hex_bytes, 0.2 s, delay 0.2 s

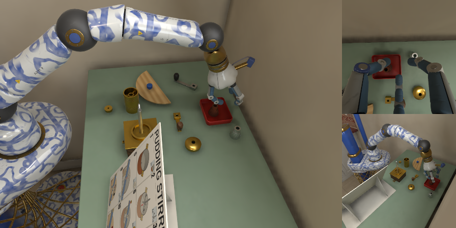R 218 566 572, 42 91 4, -32 19 -93, 44, tips 0 -30 147, 26 15 147, -26 15 147. Base. Camera 699, 3 75 66, 100 -4 0

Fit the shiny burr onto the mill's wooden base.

7E48B79158508B2849B08800800800800800800800800800800800800
